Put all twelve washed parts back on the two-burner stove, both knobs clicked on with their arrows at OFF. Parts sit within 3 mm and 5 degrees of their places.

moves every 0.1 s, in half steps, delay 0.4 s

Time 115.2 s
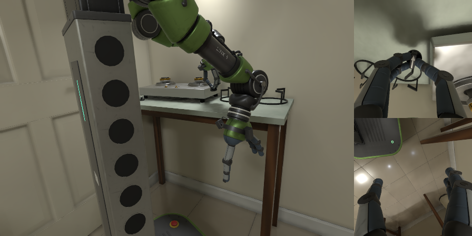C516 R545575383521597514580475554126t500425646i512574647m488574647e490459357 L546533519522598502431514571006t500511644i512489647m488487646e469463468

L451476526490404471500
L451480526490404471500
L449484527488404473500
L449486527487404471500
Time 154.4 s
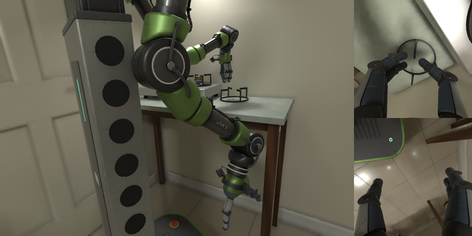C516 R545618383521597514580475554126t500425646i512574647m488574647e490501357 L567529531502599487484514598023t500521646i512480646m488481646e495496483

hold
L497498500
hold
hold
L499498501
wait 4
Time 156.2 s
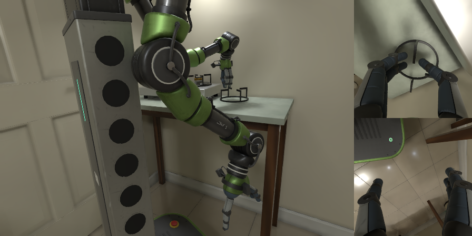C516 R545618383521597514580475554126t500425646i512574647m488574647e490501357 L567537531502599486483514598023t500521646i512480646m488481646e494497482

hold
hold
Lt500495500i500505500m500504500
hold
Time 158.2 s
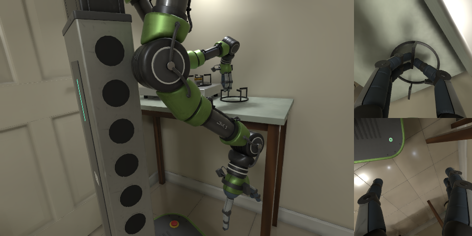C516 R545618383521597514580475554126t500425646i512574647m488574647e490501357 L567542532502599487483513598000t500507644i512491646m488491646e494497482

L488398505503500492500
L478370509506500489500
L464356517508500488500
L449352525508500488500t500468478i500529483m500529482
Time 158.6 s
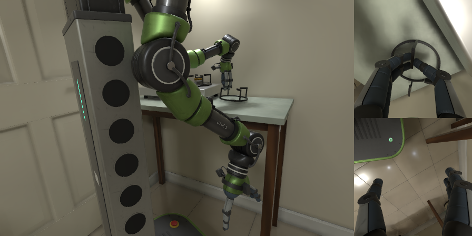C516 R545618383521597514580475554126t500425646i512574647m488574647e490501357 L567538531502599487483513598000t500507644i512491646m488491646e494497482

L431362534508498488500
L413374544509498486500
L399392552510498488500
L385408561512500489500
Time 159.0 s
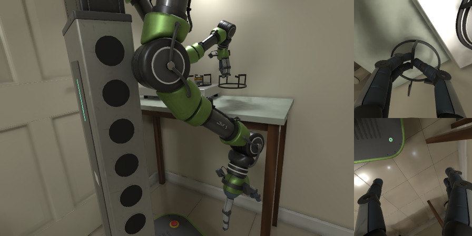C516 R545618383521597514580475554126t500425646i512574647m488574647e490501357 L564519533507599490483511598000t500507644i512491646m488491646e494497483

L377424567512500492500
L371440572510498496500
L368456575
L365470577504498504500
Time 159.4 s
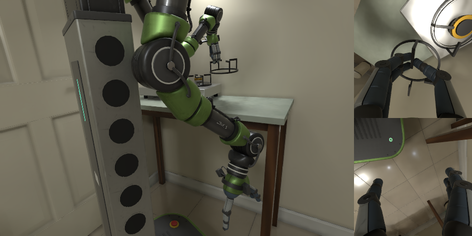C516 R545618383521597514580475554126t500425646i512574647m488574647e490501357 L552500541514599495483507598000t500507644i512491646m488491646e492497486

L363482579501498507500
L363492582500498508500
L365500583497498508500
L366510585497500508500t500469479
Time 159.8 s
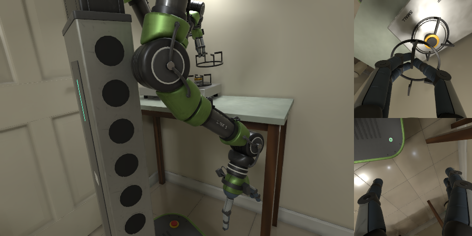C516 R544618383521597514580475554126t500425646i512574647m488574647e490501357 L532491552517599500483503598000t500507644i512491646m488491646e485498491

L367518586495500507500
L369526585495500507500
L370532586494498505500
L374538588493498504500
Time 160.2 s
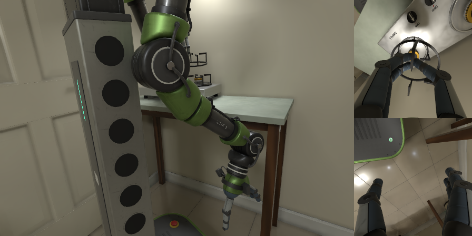C516 R544618383521597514580475554126t500425646i512574647m488574647e490501357 L511491565512599499482503598000t500507644i512491646m488491646e479497497

L378546589493498504500
L383554591491498502500m500530481
L394560589493500501500
L410564585494500500500
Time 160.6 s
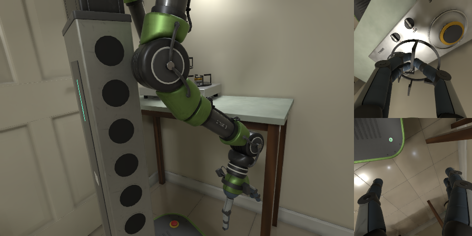C516 R544618383521597514580475554126t500425646i512574647m488574647e490501357 L491495579509600495481506598000t500507644i512491646m488491646e471497502

L432560573494500500500
L454550556
L474534537
L488518519
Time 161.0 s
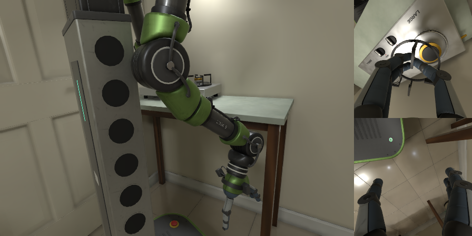C516 R544618383521597514580475554126t500425646i512574647m488574647e490501357 L473504593507599490481511597000t500507644i512491646m488491646e464494509

hold
R500500497
hold
hold
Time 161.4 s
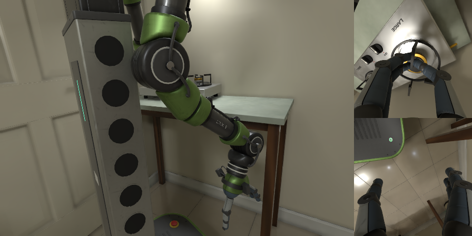C516 R544618383521597514580475554126t500425646i512574647m488574647e490501357 L466512602507599487481514597000t500507644i512491646m488491646e460491514

hold
Lt500470480m500530480
L502496496
L500494494
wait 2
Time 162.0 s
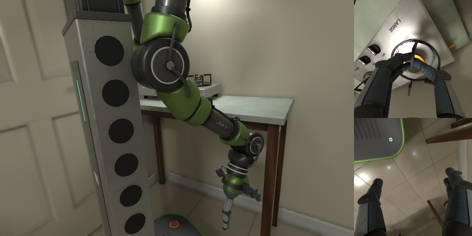C516 R544618383521597514580475554126t500425646i512574647m488574647e490501357 L465513603507599488481513597000t500507644i512491646m488491646e460491514

L500496497
hold
hold
hold
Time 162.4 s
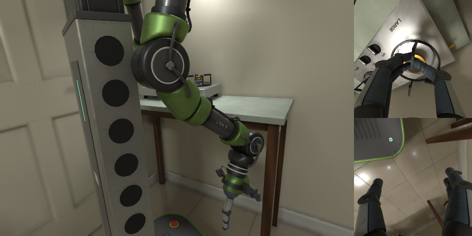C516 R545618383521597514580475554126t500425646i512574647m488574647e490501357 L466513603507599488481513597000t500507644i512491646m488491646e460491514

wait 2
L500504497497500500500
L500514497494500500500
L500526497
L500532497
L500530497497500500500
L499524499
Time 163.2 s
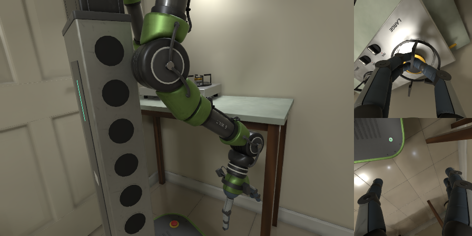C516 R545618383521597514580475554126t500425646i512574647m488574647e490501357 L466513603507599487481514597000t500507644i512491646m488491646e460491514

L497514497
L493508495
L493506495502500496500t500470481m500531479
L493504495503500494500
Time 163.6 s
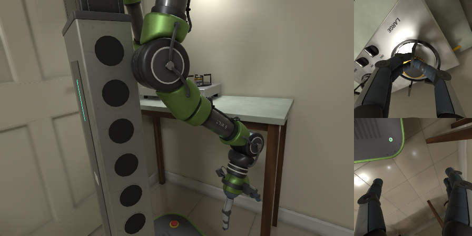C516 R545618383521597514580475554126t500425646i512574647m488574647e490501357 L466518603506599485480516597000t500507644i512491646m488491646e460491514

L494506497502500493500
L497506497502500493500
L497504497
hold
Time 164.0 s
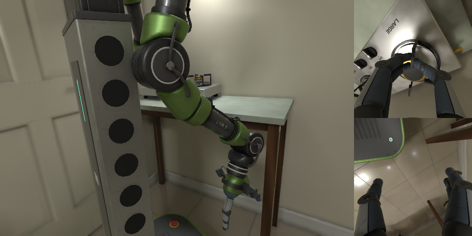C516 R545618383521597514580475554126t500425646i512574647m488574647e490501357 L465521603507599484481517597000t500508644i512491646m488491646e460492513

hold
hold
Lt500484492i500516493m500517491
L500494497t500501500i500501500m500501500
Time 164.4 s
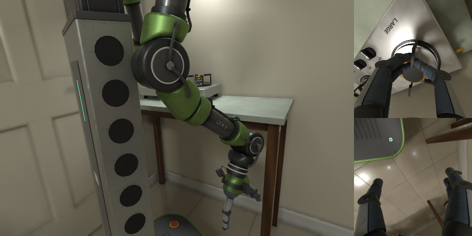C516 R544618383521597514580475554126t500425646i512574647m488574647e490501357 L465522603510598485481517597000t500508644i512491646m488491646e459492512

L500480497t500501500i500499500m500499500
L500462492t500502500i500497500m500497500
L507444469504500502500t500502499i500496499m500496499
L514434438507500505500t500508500i500492500m500492500
L524440405510500508500t500517500i500484500m500484500
L529448381514500509500t500523501i500478501m500478501
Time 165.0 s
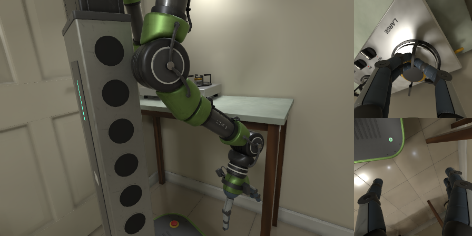C516 R545618383521597514580475554126t500425646i512574647m488574647e490501357 L465521603510598485481517597003t500510645i512490646m488490647e459492512

L534460368515500511500t500520501i500480501m500480501
L533470364515500511500i500487500m500487500
L531476371512500510500t500506500
L526482384510500508500
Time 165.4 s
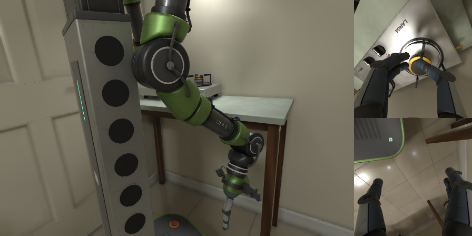C516 R545618383521597514580475554126t500425646i512574647m488574647e490501357 L466513596508599488481513597019t500518645i512482646m488482646e460494509

L521486408505500506500
L514490433503500503500t500501500
L509494459501500501500
hold
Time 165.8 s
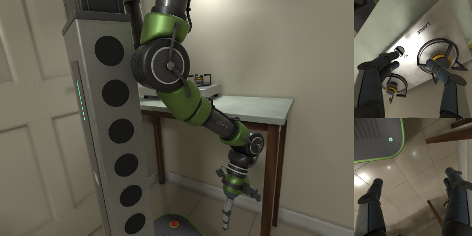C516 R545618383521597514580475554126t500425646i512574647m488574647e490501357 L471507577503600497480504598057t500538646i512463647m488463647e462502492

hold
L500498497
hold
hold
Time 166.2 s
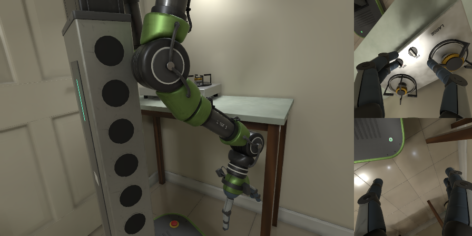C516 R545618383521597514580475554126t500425646i512574647m488574647e490501357 L474506565500600500480500598059t500539645i512462646m488462647e462504482

hold
hold
L499500499
hold
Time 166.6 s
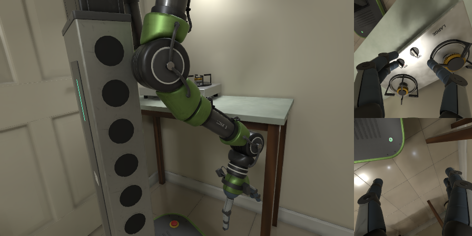C516 R545618383521597514580475554126t500425646i512574647m488574647e490501357 L475506564500600500480500598060t500539645i512462646m488462647e462504482

hold
hold
hold
hold
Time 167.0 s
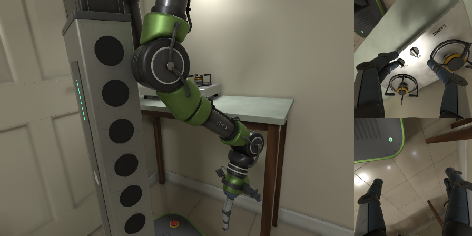C516 R545618383521597514580475554126t500425646i512574647m488574647e490501357 L475506564500600500480500598060t500539645i512462646m488462647e462504482

done
